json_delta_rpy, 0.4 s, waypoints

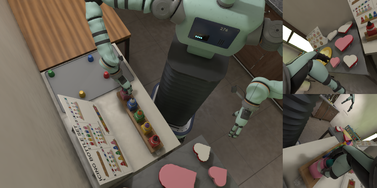R 305 -313 110, -1 -2 -100, 42 91 -2, 30, tips 13 18 104, 18 61 105, 3 61 105. L 374 210 245, 0 0 -100, -100 0 0, 81, tips 13 10 103, 18 -89 104, 3 -90 105. Base. Camera 799 -136 1137, -44 -8 -90, -31 95 7

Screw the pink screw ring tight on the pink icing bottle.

{"right": {"position": {"x": -1.2, "y": 2.0, "z": -2.5}, "rotation": {"roll": 0.9, "pitch": -0.1, "yaw": -28.5}, "grip": 0.18, "thumb": {"thumb_x": 2.8, "thumb_y": 28.1, "thumb_z": -9.4}, "index": {"index_x": -1.2, "index_y": -18.7, "index_z": -5.3}, "middle": {"middle_x": 0.9, "middle_y": -10.7, "middle_z": -3.2}}, "left": {"position": {"x": 1.1, "y": -0.8, "z": -0.2}, "rotation": {"roll": 0.1, "pitch": 0.0, "yaw": 0.0}}, "base": {"forward": 0.0, "left": -0.2, "turn_left": 0.0}}
